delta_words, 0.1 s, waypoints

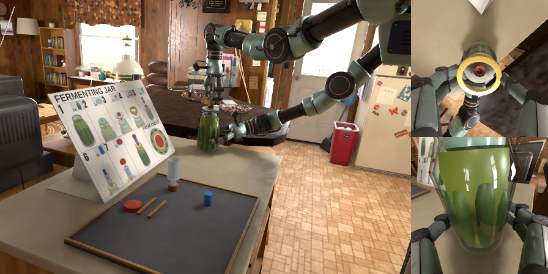R 40 345 1075, -95 24 -21, -21 0 98, 84, tips 0 -52 145, 12 49 147, -12 49 147. L 34 190 1071, -1 100 -1, -36 0 93, 65, tips 0 41 145, 12 -40 146, -12 -40 147. Base. Camera 399, 2 31 95, 100 -6 0

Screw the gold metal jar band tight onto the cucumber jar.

R away 1 tipaway 1 close 14t500534495i500472497m500472497 L down 9 tipaway 0 close 14t500468492i500527495m500527495 B500500500
